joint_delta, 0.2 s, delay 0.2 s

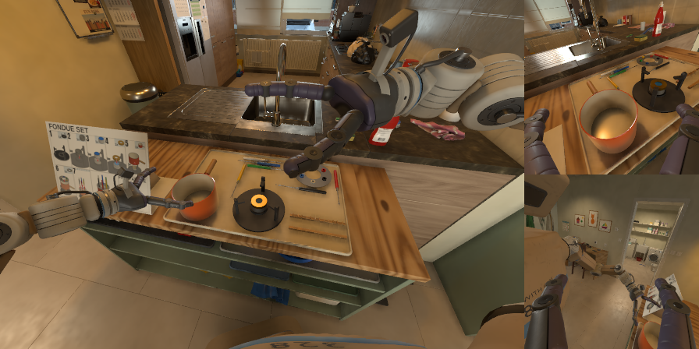R joints 121 66 -108 130 5 31 -172, 289 -76 487, -6 100 -7, 99 7 13, 126, tips 0 -74 146, 0 74 147. L joints 33 37 -23 101 -52 -13 138, 525 154 188, 59 -70 -40, -79 -60 -10, 126, tips 0 95 131, 0 -94 133. Torso joints 534. Base. Head -13 44. Camera 99 -19 588, 70 -17 -69, -23 -97 0

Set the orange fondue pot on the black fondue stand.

R500500500501500500500500 L478359440512721181454500t500495504i500509505 B500500500
